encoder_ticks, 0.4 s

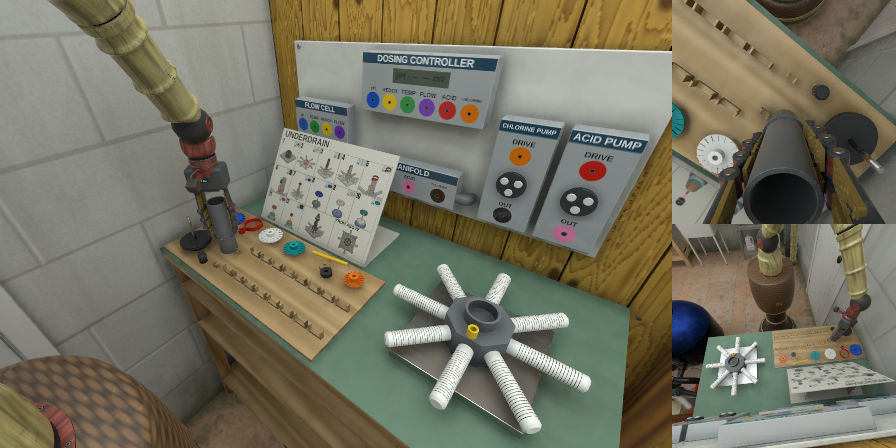R joints -25 32 30 80 -1 37 -2, 606 270 91, 1 0 -100, -46 89 -1, 48. Torso joints 282. Base. Camera 113 -348 571, 73 39 -56, 45 -89 -3
1761,2416,2385,2954,2041,2475,2028,48,282,0,0,2048

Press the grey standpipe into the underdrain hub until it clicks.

1769,2385,2377,2970,2043,2498,2030,40,282,0,0,2048
